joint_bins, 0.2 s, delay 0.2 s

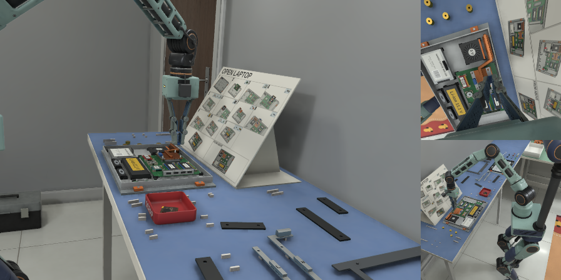R joints 39 49 41 91 -38 55 -57, 564 -107 68, 0 0 -100, 95 -31 0, 8. Torso joints 363. Base. Camera -89 -987 329, 65 73 -23, 76 -65 7

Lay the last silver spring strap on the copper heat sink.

130 132 130 129 123 127 131 0 127 128 128 128
